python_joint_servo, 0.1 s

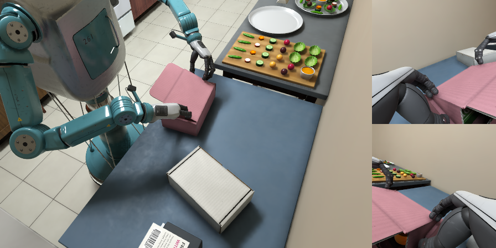R joints 24 38 -34 112 45 -45 32, 486 -108 100, 6 54 -84, 94 24 22, 46, tips 15 16 125, 21 74 126, 5 80 125. L joints 41 51 -57 110 48 -31 45, 489 116 98, 3 -54 -84, -94 27 -21, 46, tips 15 -16 124, 21 -75 125, 4 -80 125. Torso joints 325. Base. Camera 763 -639 790, -26 57 -78, 93 36 -5
right.servo_j([0.416, 0.669, -0.585, 1.955, 0.791, -0.779, 0.562])
right.gripper.move(0.046)
right.move_thumb(0.015, 0.016, 0.125)
right.move_index(0.021, 0.074, 0.126)
right.move_middle(0.005, 0.080, 0.125)
left.servo_j([0.715, 0.884, -0.999, 1.913, 0.837, -0.538, 0.789])
left.gripper.move(0.046)
left.move_thumb(0.015, -0.016, 0.124)
left.move_index(0.021, -0.075, 0.125)
left.move_middle(0.004, -0.080, 0.125)
torso.move(0.325)
base.move(0.000, 0.000, 0.000)

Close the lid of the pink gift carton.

right.servo_j([0.456, 0.664, -0.597, 1.927, 0.856, -0.849, 0.582])
right.gripper.move(0.045)
right.move_index(0.021, 0.076, 0.126)
right.move_middle(0.004, 0.076, 0.125)
left.servo_j([0.764, 0.878, -1.026, 1.890, 0.940, -0.594, 0.770])
left.gripper.move(0.045)
left.move_index(0.020, -0.076, 0.125)
left.move_middle(0.004, -0.077, 0.125)
